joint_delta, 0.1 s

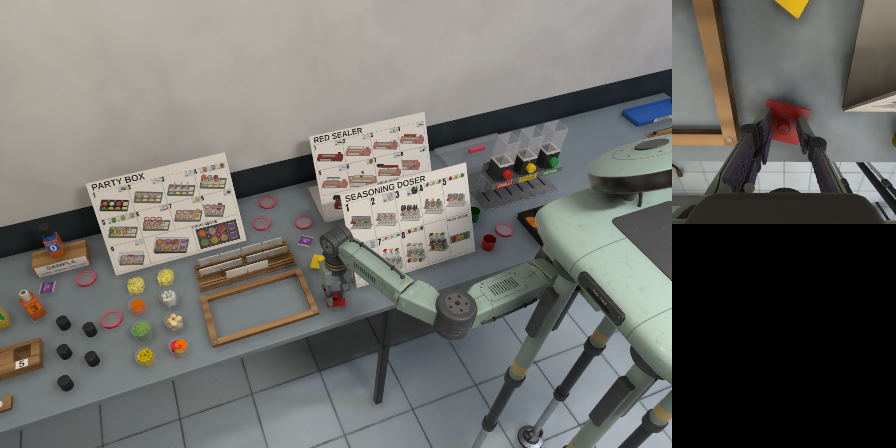R joints -104 93 90 80 -92 -91 24, 492 537 807, 0 0 -100, 0 -100 0, 32. Torso joints 610. Base. Camera -394 878 2107, 65 -25 -72, -36 -93 0

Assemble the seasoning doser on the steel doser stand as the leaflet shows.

R500500500500500500500480 B500500500
